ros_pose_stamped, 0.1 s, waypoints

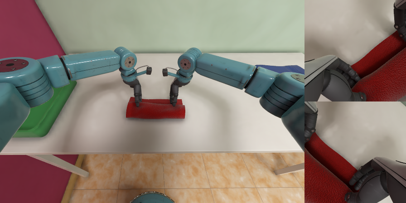R 548 -104 837, -54 9 -84, 84 0 -54, 18, tips 15 30 124, 21 63 125, 4 63 125. L 545 67 838, -59 -9 -80, -80 0 60, 22, tips 14 -27 125, 22 -65 126, 4 -64 125. Base. Head 0 50. Camera 172 0 1292, 64 0 -77, 0 -100 0
right_pose: {position: {x: 0.5478, y: -0.1037, z: 0.8373}, orientation: {x: -0.687, y: -0.669, z: 0.169, w: 0.228}}
right_gripper: {position: 0.0180}
right_thumb: {thumb_x: 0.0153, thumb_y: 0.0303, thumb_z: 0.1244}
right_index: {index_x: 0.0214, index_y: 0.0633, index_z: 0.1254}
right_middle: {middle_x: 0.0037, middle_y: 0.0634, middle_z: 0.1253}
left_pose: {position: {x: 0.5445, y: 0.0670, z: 0.8379}, orientation: {x: 0.682, y: -0.660, z: -0.192, w: 0.251}}
left_gripper: {position: 0.0219}
left_thumb: {thumb_x: 0.0143, thumb_y: -0.0275, thumb_z: 0.1246}
left_index: {index_x: 0.0218, index_y: -0.0648, index_z: 0.1256}
left_middle: {middle_x: 0.0038, middle_y: -0.0640, middle_z: 0.1252}
base: {forward: 0.0000, left: 0.0000, turn_left: 0.000}
head: {pan: -0.002, tilt: 0.872}

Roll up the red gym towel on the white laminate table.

right_pose: {position: {x: 0.5515, y: -0.1040, z: 0.8381}, orientation: {x: -0.694, y: -0.678, z: 0.140, w: 0.199}}
right_gripper: {position: 0.0216}
right_thumb: {thumb_x: 0.0153, thumb_y: 0.0291, thumb_z: 0.1244}
right_index: {index_x: 0.0214, index_y: 0.0653, index_z: 0.1254}
right_middle: {middle_x: 0.0037, middle_y: 0.0653, middle_z: 0.1253}
left_pose: {position: {x: 0.5487, y: 0.0668, z: 0.8386}, orientation: {x: 0.690, y: -0.670, z: -0.162, w: 0.222}}
left_gripper: {position: 0.0245}
left_thumb: {thumb_x: 0.0140, thumb_y: -0.0275, thumb_z: 0.1245}
left_index: {index_x: 0.0207, index_y: -0.0662, index_z: 0.1256}
left_middle: {middle_x: 0.0038, middle_y: -0.0667, middle_z: 0.1252}
base: {forward: -0.0003, left: -0.0001, turn_left: 0.000}
head: {pan: -0.006, tilt: 0.871}
